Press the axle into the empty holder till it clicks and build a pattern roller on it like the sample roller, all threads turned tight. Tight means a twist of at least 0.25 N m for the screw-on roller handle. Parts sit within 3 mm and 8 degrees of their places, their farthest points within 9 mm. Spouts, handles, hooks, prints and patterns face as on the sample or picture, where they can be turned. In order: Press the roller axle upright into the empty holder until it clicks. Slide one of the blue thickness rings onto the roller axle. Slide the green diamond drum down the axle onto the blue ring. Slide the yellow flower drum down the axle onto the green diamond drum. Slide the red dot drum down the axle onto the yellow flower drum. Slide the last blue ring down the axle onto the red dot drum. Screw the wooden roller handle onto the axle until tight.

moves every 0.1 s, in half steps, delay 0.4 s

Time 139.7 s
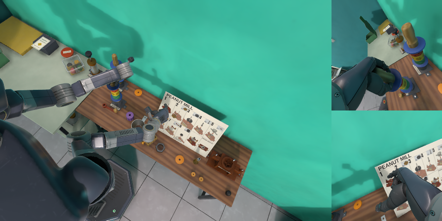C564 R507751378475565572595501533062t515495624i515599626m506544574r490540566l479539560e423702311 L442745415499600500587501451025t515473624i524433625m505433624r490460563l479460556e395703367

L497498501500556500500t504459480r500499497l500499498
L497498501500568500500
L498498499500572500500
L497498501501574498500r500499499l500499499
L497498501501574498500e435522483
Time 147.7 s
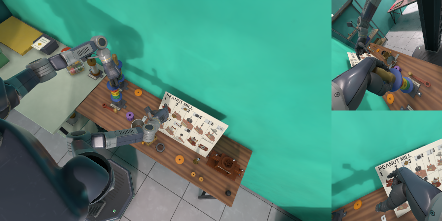C564 R507751378475565572594501533062t515495624i515599626m506544574r490540566l479539560e423702311 L442745415501600499448501585025t515473624i523433626m506435624r489457556l478458551e375686389

hold
Lt505461482i497524491m500516493
L498498496500498500500t502480494i499512497m500508497
L496498495502496501500t500501500i500499500m499500500
L496496495503492499500t500502500i500498500m500499500
L496498495502482501500t500502500i499497500m500497500
L497498498500454500500t501503500i500497500m500497500
L497498498500426500500t501508500i500493500m500491500r500502502l500501502
L498500496500412500500t501507500i500495500m501491500r500501504
L499500497500410500500t500504500r501503504l501502505e434550454
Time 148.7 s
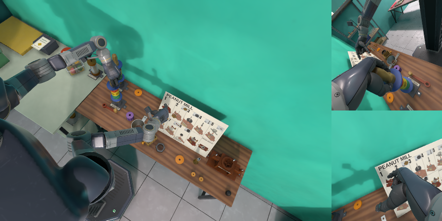C564 R507751378475565572594501533062t515495624i515599626m506544574r490540566l479539560e423702311 L441745415501600500444500583030t514476624i524430626m505432625r489457556l478458551e372688388

L502498497500412500500m501499500r500501506l501501503
L502498497500412500500t500499500m500502500r500501503
L502498497500410500500r500500502l501501503
L502498497501410498500r500500502
L502498497501412498500
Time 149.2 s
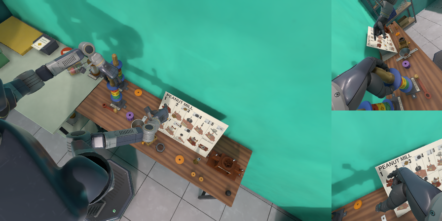C564 R507751378475565572594501533062t515495624i515599626m506544574r490540566l479539560e423703311 L441746415500600500403500526045t515483624i523424626m506422625r490460560l478460555e355701377

L500498496500418500500r500500502l500500502
L499498497501448503500r500500502
L499500497501480503500
hold
hold
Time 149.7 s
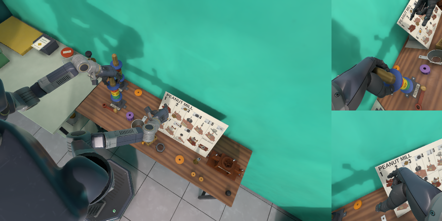C564 R507751378475565572594501533062t515495624i515599626m506544574r490540566l479539560e423703311 L441745415501600500416501446043t515482624i523424626m506424625r490460564l479461558e353713362

hold
hold
L500500496
hold
L502500497
